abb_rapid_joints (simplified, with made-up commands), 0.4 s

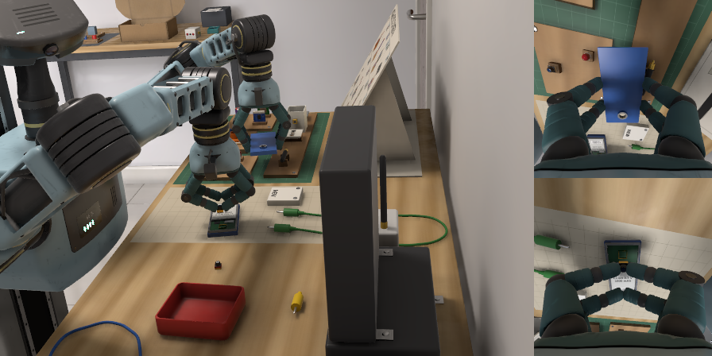R joints 127 15 -98 106 -54 79 73, 334 37 33, -2 7 -100, -97 -23 0, 5, tips 19 -10 109, 19 11 108, -19 7 108, -19 -7 108. L joints 136 75 -106 122 -65 108 63, 351 296 62, 0 0 -100, 97 23 0, 45, tips 19 30 130, 19 -31 131, -19 -31 131, -19 30 131. Torso joints 476. Base. Camera 679 -940 517, -24 89 -39, 97 22 -9
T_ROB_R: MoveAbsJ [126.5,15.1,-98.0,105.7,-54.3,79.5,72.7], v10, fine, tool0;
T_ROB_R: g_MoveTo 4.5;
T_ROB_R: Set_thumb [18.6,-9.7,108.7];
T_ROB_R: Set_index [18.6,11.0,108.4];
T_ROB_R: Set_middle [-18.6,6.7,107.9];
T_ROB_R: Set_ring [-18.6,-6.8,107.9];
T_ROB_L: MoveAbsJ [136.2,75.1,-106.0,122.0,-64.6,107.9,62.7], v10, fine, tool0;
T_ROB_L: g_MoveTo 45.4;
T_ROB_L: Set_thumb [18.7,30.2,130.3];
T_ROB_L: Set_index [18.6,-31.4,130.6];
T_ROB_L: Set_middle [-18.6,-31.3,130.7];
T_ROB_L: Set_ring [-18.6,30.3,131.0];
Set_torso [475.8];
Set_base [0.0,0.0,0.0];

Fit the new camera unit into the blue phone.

T_ROB_R: MoveAbsJ [124.9,14.7,-99.8,107.3,-56.5,76.8,73.6], v50, fine, tool0;
T_ROB_R: g_MoveTo 0.0;
T_ROB_R: Set_thumb [18.6,-8.0,107.8];
T_ROB_R: Set_index [18.6,8.0,106.8];
T_ROB_R: Set_middle [-18.6,5.6,107.1];
T_ROB_R: Set_ring [-18.6,-5.3,106.9];
T_ROB_L: g_MoveTo 30.5;
T_ROB_L: Set_thumb [18.7,-6.3,116.0];
T_ROB_L: Set_index [19.6,22.5,94.7];
T_ROB_L: Set_middle [-17.6,22.5,93.9];
T_ROB_L: Set_ring [-17.6,-22.7,97.0];
Set_base [0.0,-0.1,0.0];
